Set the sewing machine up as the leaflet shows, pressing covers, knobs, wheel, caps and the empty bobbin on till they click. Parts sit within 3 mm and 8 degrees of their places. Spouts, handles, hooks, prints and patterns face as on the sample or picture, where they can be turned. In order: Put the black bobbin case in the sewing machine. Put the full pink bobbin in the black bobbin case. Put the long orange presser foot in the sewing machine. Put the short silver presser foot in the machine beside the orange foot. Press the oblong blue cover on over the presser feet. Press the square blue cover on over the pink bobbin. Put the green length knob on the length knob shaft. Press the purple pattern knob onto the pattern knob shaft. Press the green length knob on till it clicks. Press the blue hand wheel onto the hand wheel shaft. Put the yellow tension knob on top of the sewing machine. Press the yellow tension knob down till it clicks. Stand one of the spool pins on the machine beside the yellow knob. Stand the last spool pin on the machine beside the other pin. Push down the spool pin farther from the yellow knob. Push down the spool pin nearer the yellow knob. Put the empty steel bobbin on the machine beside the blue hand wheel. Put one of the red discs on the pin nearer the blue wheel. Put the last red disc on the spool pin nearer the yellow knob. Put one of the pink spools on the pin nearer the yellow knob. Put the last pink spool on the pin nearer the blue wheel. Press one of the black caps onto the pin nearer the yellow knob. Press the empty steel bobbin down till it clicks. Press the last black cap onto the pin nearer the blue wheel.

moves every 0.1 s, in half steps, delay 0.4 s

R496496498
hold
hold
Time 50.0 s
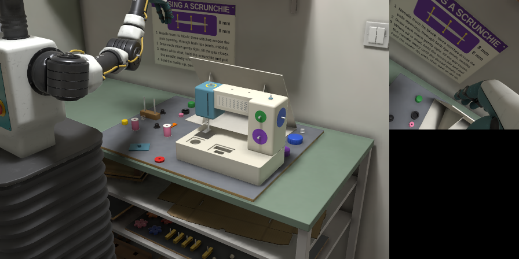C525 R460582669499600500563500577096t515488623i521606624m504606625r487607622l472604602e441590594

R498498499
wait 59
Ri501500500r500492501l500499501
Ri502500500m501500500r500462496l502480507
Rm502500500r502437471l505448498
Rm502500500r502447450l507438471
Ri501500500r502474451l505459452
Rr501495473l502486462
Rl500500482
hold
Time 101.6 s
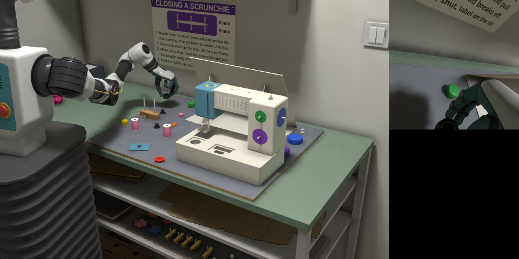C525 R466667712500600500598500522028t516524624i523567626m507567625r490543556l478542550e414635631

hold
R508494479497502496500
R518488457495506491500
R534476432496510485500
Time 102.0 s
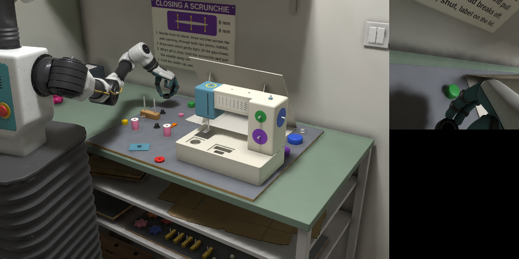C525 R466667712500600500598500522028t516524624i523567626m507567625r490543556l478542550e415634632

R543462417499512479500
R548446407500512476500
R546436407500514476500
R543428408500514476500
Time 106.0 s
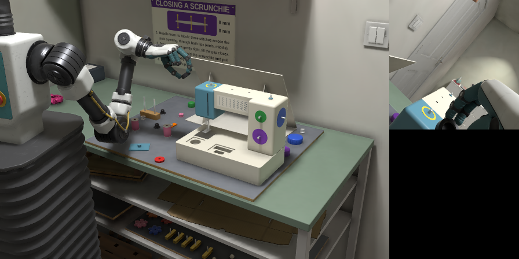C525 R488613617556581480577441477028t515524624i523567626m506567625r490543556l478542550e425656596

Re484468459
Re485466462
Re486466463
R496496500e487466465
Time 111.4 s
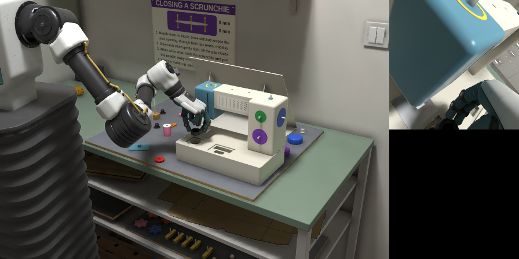C525 R497657596500600501597500477028t515524624i523567625m507567625r490543556l478542550e452620523

hold
hold
hold
hold
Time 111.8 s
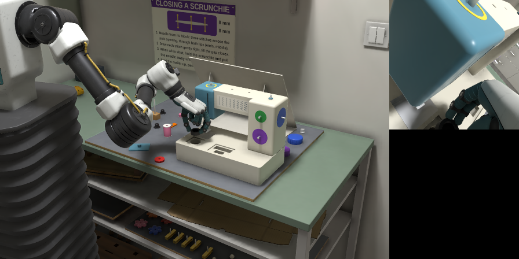C525 R497657596500600501597500477028t515524624i523567625m507567625r490543556l478542550e452620523

hold
hold
hold
R497512501
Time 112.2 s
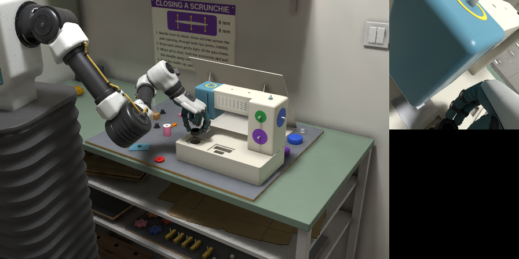C525 R497657596500600501597500477028t516523624i523567625m507567625r490543556l478542550e452620523

R496524500
R496532500
R496526500498500499500
R497522501
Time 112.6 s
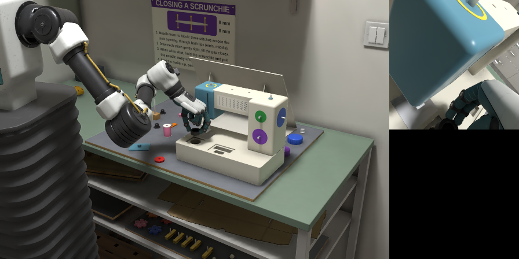C525 R497657596500600501597500477028t516523624i523567625m507567625r490543556l478542550e452620523

R499516502t500507499i500497499m500498499
Rt500502500i500499500m500499500
Rt500499500i500501500m500501500
R497498501t500497500i500503500m500503500
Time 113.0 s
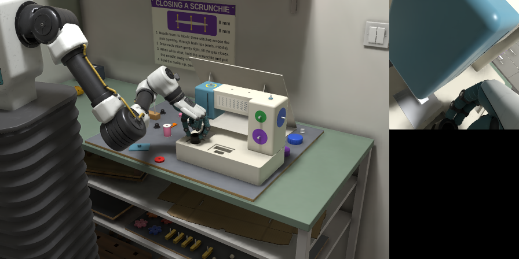C525 R497663595500600501597500477028t516523624i523567625m507567625r490543556l478542550e447623524

Rt500495500i500505500m500505500
Rt500495500i500507500m500508500r500500503l500499503
Rt500498500r500499504
Rm500503500r500498507l501498506
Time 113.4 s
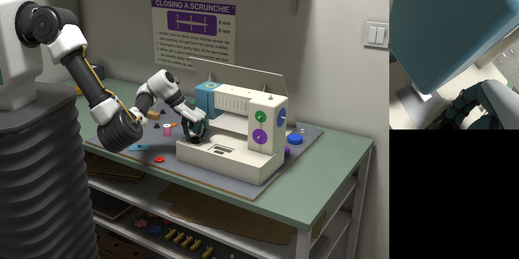C525 R497665595500600500597500476030t516522624i524567625m507567625r490543556l478542550e445625525

Rr500499504l500499503
Rr499501503
Rr500500502l500500502
Rr500500502
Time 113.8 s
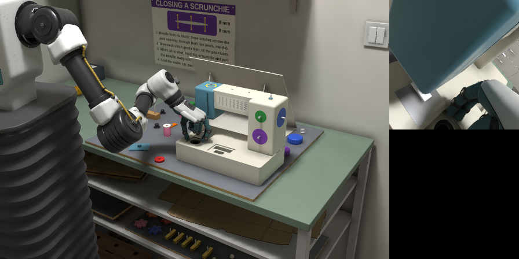C525 R497665595500600500597500476042t515518624i524574625m507575625r490542558l478541553e445625525

hold
Rr500499501l501500502
Rr500499501
Rr500499501
hold
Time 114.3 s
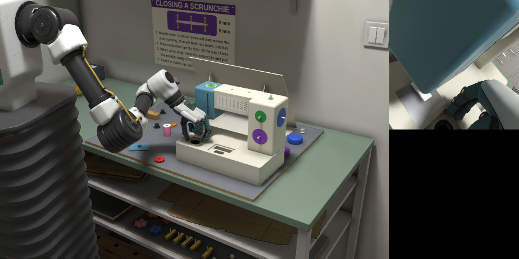C525 R497665595500600500597500476042t515518624i524575625m507575625r490541564l478540557e445625525

Rr500500501
hold
hold
hold
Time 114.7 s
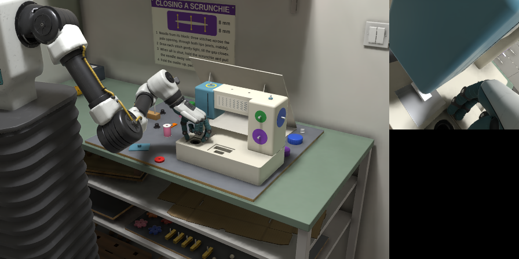C525 R497665595500600500597500476042t515518624i524575625m507575625r490540565l479540559e445625525

hold
hold
hold
hold
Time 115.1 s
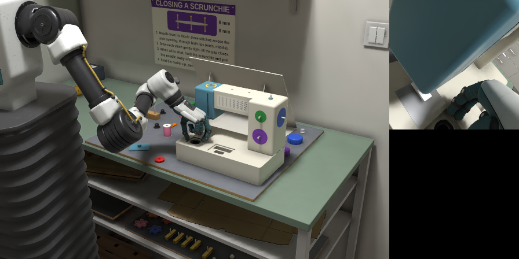C525 R497665595500600500597500476042t515518624i524575625m507575625r490540566l479540559e445625525

hold
hold
hold
hold
hold
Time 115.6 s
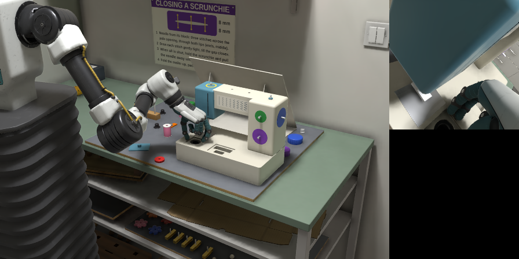C525 R497665595500600500597500476042t515518624i524575625m507575625r490540566l479540559e445625525

hold
hold
hold
hold
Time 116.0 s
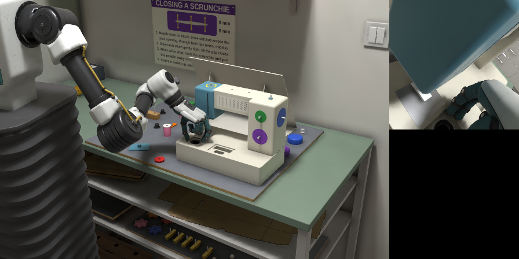C525 R497665595500600500597500476042t515518624i524575625m507575625r490540566l479540559e445625525

hold
hold
hold
hold
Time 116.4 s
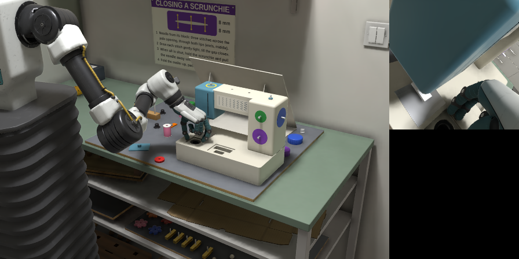C525 R497665595500600500597500476042t515518624i524575625m507575625r490540566l479540559e445625525

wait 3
R499482502
R499468502
R499458502
R497460501
R496472503
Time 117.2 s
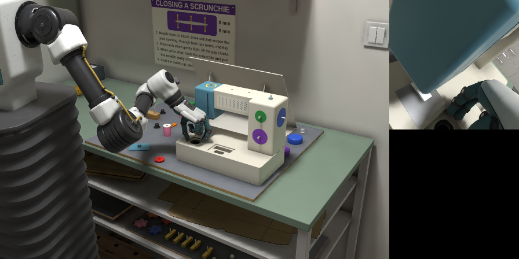C525 R497665595500600500597500476042t515518624i524575625m507575625r490540566l479540559e445625525

hold
hold
hold
R499498502
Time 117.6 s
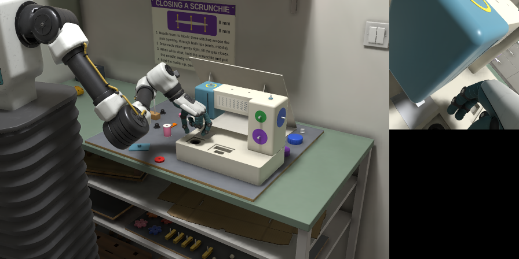C525 R497658595501600500597500477042t515518624i524575625m507575625r490540566l479540559e451620523

hold
hold
Rt499496501i499505502m499495497
Rt499487502i497515502m498479485
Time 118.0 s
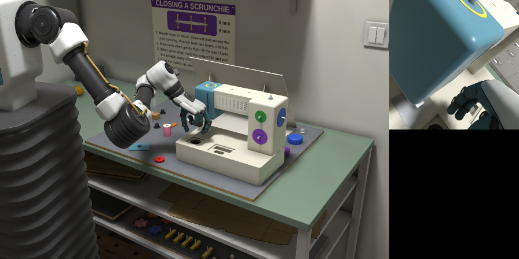C525 R497658595500600500597500476042t515518624i524575625m507575625r490540566l479540559e451620523

Rt500477500i494524500m499473469
Rt500475498i494523497m500476456
Ri495515496m501488469
Rt500491498m501497482
Rm500500493
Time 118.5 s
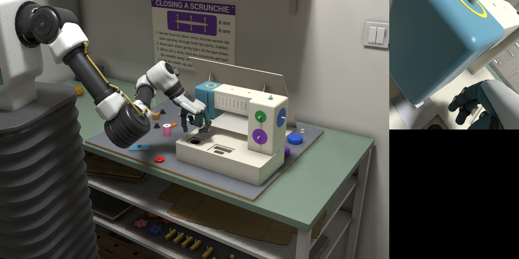C525 R497658595500600500597500476052t515505626i521591627m505555609r490540566l479540559e451620523

hold
hold
hold
R478498505502500505500t500508501i499492500
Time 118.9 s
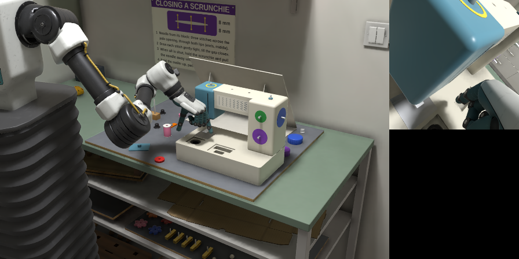C525 R497658595500600500597500476069t515488623i516602625m506544576r490540566l479540559e451620523

R455498507501498512500t500512501i499489500
R423498515503494521500t500514500
R404496521505490527500t500511496i500490490
R395498539510486531500t500511490i501488483
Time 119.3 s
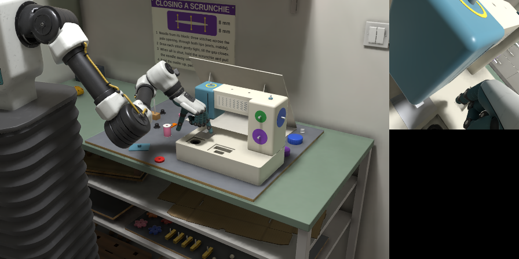C525 R497658595500600500597500476069t515488623i516601625m506544574r490540566l479540559e451620523

R407502558514484531500t501512484i501489484
R438512586516482527500t501511486i501491491
R475520605516480518500t501512491i501497497
R508526616515482509500t500504497i501495499
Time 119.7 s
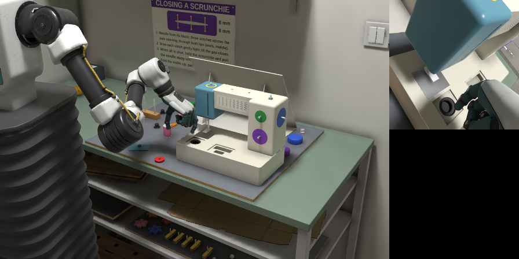C525 R482657598486599503597514481044t515505622i515585621m506544574r490540566l479540559e446624525

R525526617514484502500t500505499i500496500
R536526616512484499500
R540526613510484493500
R540526613507482490500t500499500i500498500
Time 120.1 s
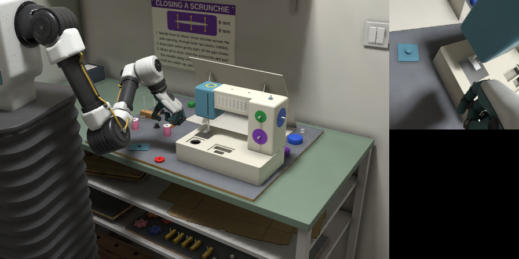C525 R472660614470595510595530495024t516520607i516575607m506544574r490540566l479540559e435634537

R535526614506480487500t500502499i501495498m501500498r500500498l500500499
R525524616503476484500t500498500i500499499m501500500r499500500l500499500
R517522619500474480500t501501500i500502500m500500501
R503516621499470479500r500500501
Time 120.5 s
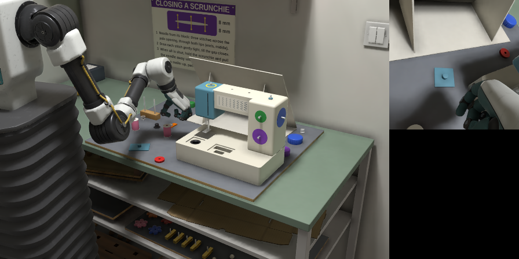C525 R478666636470594513595530507020t516523606i517571608m506544574r490540566l479540559e432636557

R490512617497466479500
R476506612495464478500
R470502607493464477500
R472496597496466476500
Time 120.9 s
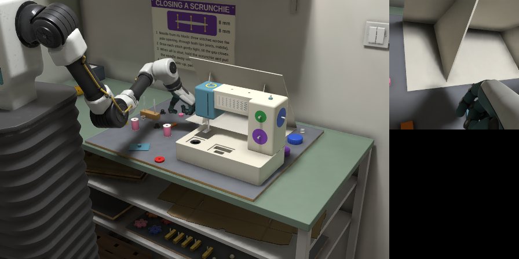C525 R483671658476597510595521523019t517522606i517570607m506544574r490540566l479539559e428634578

R480496590498468477500
R499496568500474480500
R511498547500484485500
R515498520502492492500
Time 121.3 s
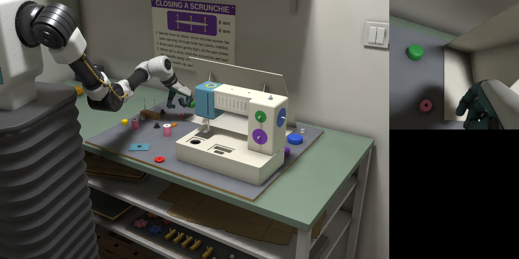C525 R479672682490599501588509547019t517523606i517571607m506544574r490540566l479539559e422624600

hold
R501496498
hold
hold
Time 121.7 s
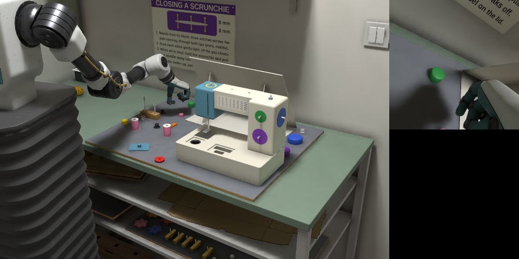C525 R480672692500600500582501557019t517523606i517571607m506544574r490540566l479539559e422619607

hold
hold
R497496496
hold
hold
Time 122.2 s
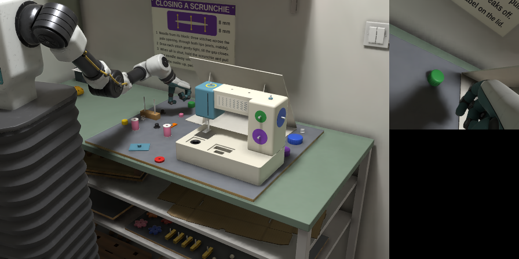C525 R481672692500600500582500558019t517523606i517571607m506544574r490540566l479539559e422618607

hold
hold
hold
hold
hold
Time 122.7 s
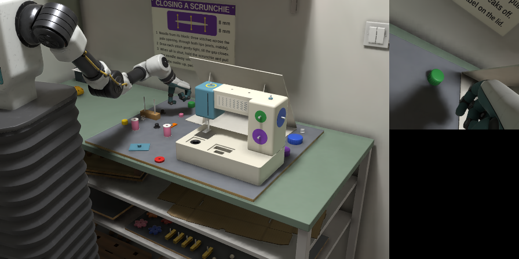C525 R481672692500600500582500558019t517523606i517571607m506544574r490540566l479539559e422618607

hold
hold
hold
hold
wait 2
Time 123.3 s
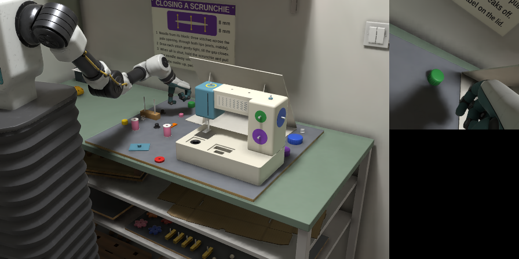C525 R481672692500600500582500558019t517523606i517571607m506544574r490540566l479539559e422618607

hold
hold
hold
hold
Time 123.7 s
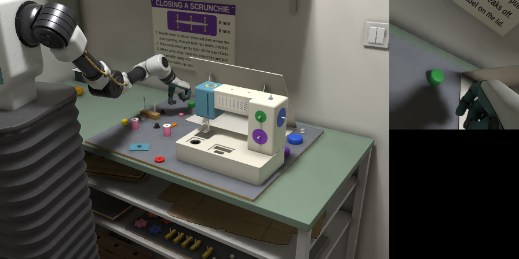C525 R481672692500600500582500558019t517523606i517571607m506544574r490540566l479539559e422618607

hold
hold
hold
hold
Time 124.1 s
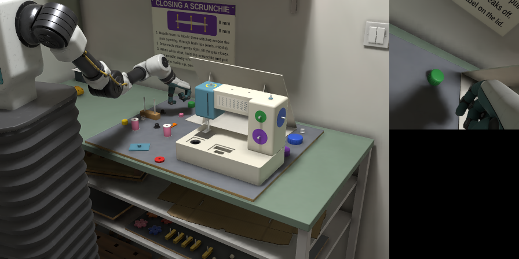C525 R481672692500600500582500558019t517523606i517571607m506544574r490540566l479539559e422618607

hold
hold
hold
hold
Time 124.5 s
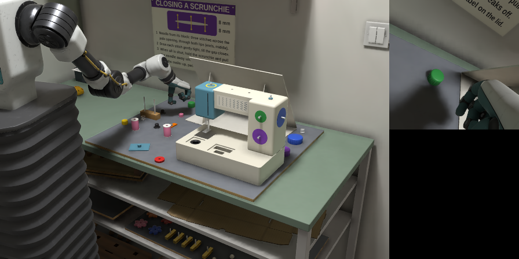C525 R481672692500600500582500558019t517523606i517571607m506544574r490540566l479539559e422618607

hold
hold
hold
hold
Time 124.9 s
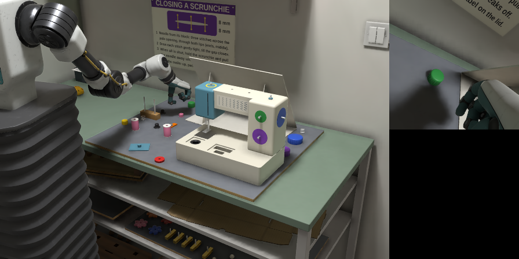C525 R481672692500600500582500558019t517523606i517571607m506544574r490540566l479539559e422618607

hold
hold
R501510494
R505526489
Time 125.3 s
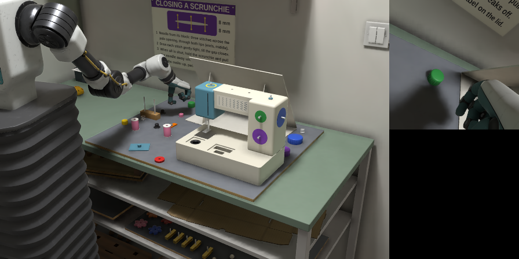C525 R481672692500600500582500558019t517523606i517571607m506544574r490540566l479539559e422618607

R507542486498500499500
R507544486
R502538490
R501530494
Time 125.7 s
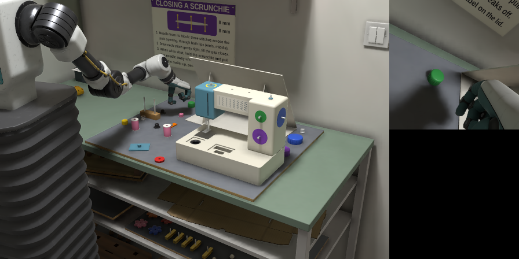C525 R481673692500600501582500558019t517523606i517571607m506544574r490540566l479539559e422618607

R499524497
R498520499
R496512498
R496504498
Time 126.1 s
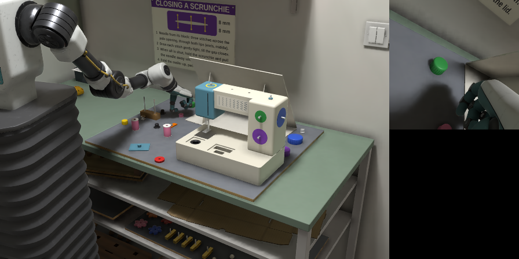C525 R482681690500600500582500558019t517523606i517571607m506544574r490540566l479539559e424619606

hold
Rt500505500i500496500
hold
Ri500496500
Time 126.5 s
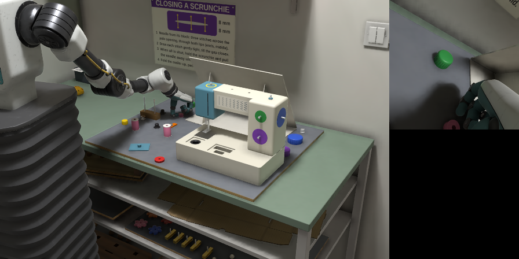C525 R483686689500600500582500558019t517523606i517571607m506544574r490540566l479539559e424617608

Ri500496500
Ri500496500
Rt500501500i500495500
Rt500502500i500495500
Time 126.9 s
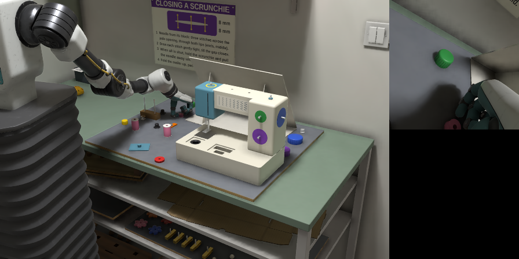C525 R483686689500600500582500558014t517527606i517568607m506544574r490540566l479539559e424617607

Rt500503500i500495500
Rt500501500i500499500
Rt500499500m500500499r500500499
Rm500500498r500500498l500501499
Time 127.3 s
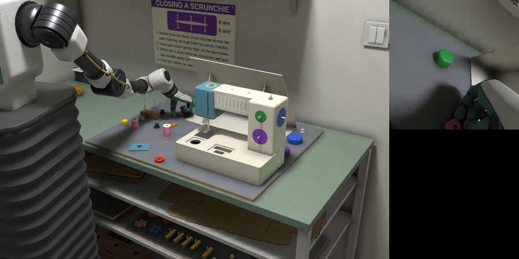C525 R483686689500600500582500558010t517529606i518564608m506544574r490540566l479539559e424617607

Rt500501499i500498499
R498494499m500500498l500501498
R498482499r500500499
R498466499
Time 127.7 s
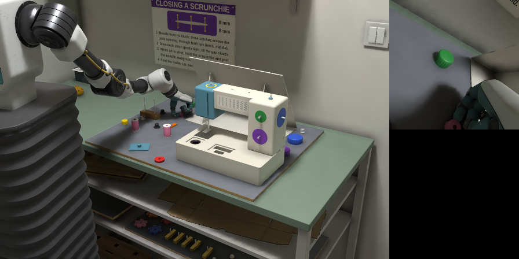C525 R482686689500600500582500558009t517529606i518562608m506544574r490540566l479539559e424617607

R495452502t500501500
R492446507
R488442512
R488446512
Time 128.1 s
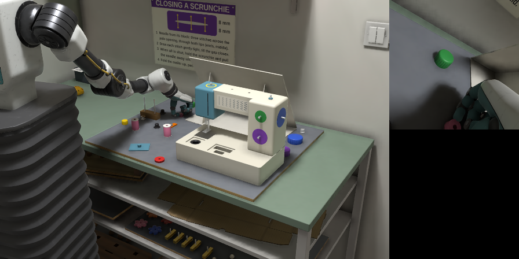C525 R483686689500600500582500558008t517530606i518562608m506544572r490540564l478540557e424618607

R491462509
hold
hold
hold
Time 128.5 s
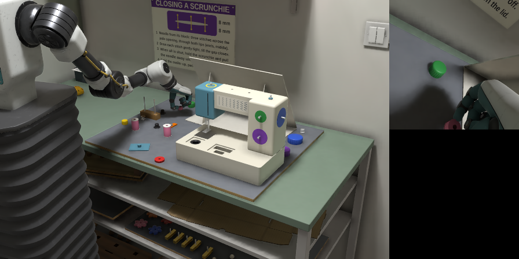C525 R482677691500600500582500558007t517530606i518562608m506544571r490540564l478540557e423619607

hold
hold
hold
hold
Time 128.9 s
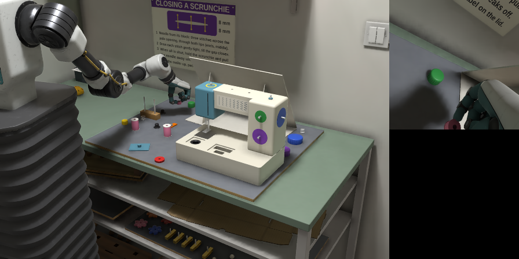C525 R481672692500600500582500558007t517530606i518562608m506544571r490540564l478540557e422618607

hold
R496502480500508504500
R495510458498516508500
R502514430499526513500
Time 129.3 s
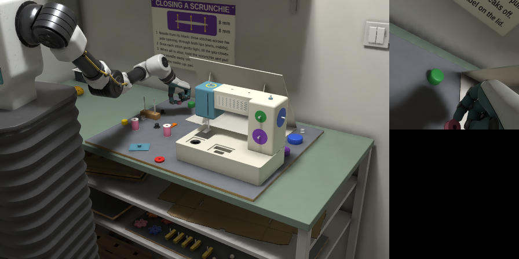C525 R481672692500600500582500558007t517530606i518562608m506544571r490540564l478540557e422618607

R510510412500532515500
R517500398501538516500
R519490394503540517500
R516480390504542515500
R510474388504542515500
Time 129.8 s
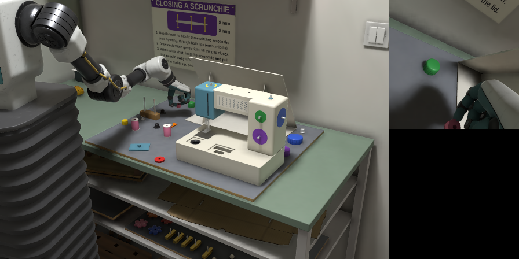C525 R480674686496600499586504550007t517530606i518562608m506544571r490540564l478540557e422622603

R498468382503540512500
R488464380503538512500
R476464376501536512500
R471464378499532511500
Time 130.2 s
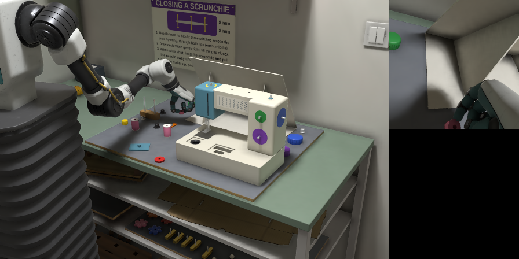C525 R484674666486599504595513527007t517530606i518562608m506544571r490540564l478540557e424630589

R469466377496530509500
R469468377493528506500
R475472378490526502500
R484476378488524497500
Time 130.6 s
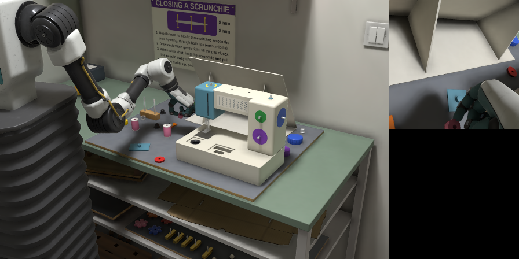C525 R482667641479597512598521500007t517530606i518562608m506544571r490540564l478540557e427637566

R512484384486524491500
R539492392484522486500
R571500414483518479500
R587504437484512477500
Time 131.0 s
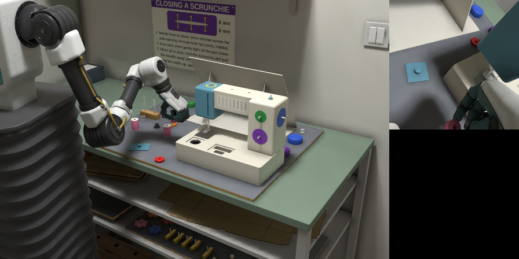C525 R477662621478597513596524484007t517530606i518562608m506544571r490540564l478540557e429638551

R584504462489508482500
R565502480493504486500
R535498492497502492500
hold
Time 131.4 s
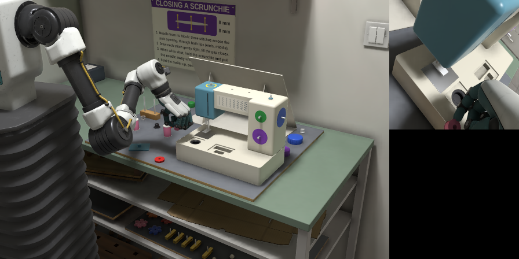C525 R483661600488599507594513469007t517530606i518562608m506544571r490540564l478540557e439631531

hold
hold
hold
hold
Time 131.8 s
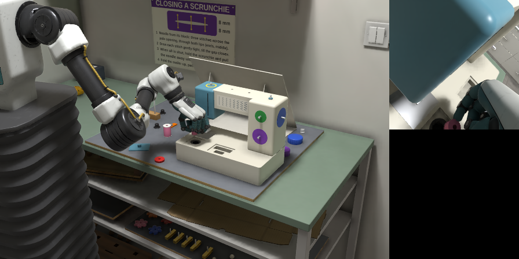C525 R497662594498600501593502465007t517530606i518562608m506544571r490540564l478540557e448624526

hold
R498500504
R497500505
hold
